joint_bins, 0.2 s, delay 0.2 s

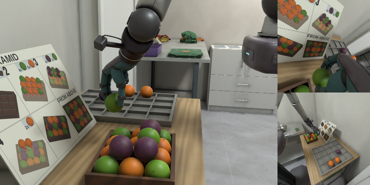R joints -22 49 16 101 106 -50 -45, 516 185 971, 0 0 -100, 73 -68 0, 47, tips 15 16 124, 23 78 125, 6 78 125, -10 42 56, -22 41 51. Torso joints 830. Base. Camera 306 929 1205, 18 -95 -27, -98 -19 1

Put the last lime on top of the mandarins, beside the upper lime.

115 137 133 118 132 118 134 87 128 128 128 128 128 128 128 128 128 128 129 127 128 128 128 128 128 128 128
